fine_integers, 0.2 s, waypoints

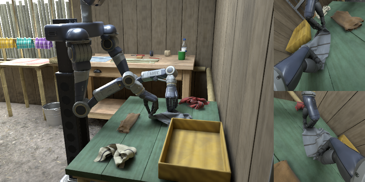R 429 -100 63, 3 2 -100, 94 35 3, 0, tips 13 38 125, 18 52 126, 4 51 125, -13 46 122, -28 49 109. L 507 59 27, 1 -3 -100, -12 99 -4, 0, tips 13 -43 124, 17 -51 125, 4 -46 125, -13 -47 122, -27 -48 109. Base. Camera 684 -1299 580, -26 92 -30, 96 26 -2
42907,-9953,6336,17862,25636,468,0,1348,3829,12527,1814,5187,12589,400,5057,12536,-1272,4639,12204,-2783,4919,10896,50697,5870,2693,-1891,31310,-549,0,1290,-4317,12400,1725,-5081,12547,407,-4648,12514,-1282,-4719,12192,-2711,-4848,10935,0,0,0

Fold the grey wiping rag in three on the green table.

42884,-9927,6310,17869,25633,469,0,1751,6635,11371,1961,3513,11953,463,4382,12180,-1273,4638,12206,-2776,4915,10897,50123,6441,5064,-3663,31138,-546,0,1776,-6535,11424,1926,-3662,11962,465,-4073,12161,-1282,-4712,12192,-2748,-4921,10933,-35,-53,-2
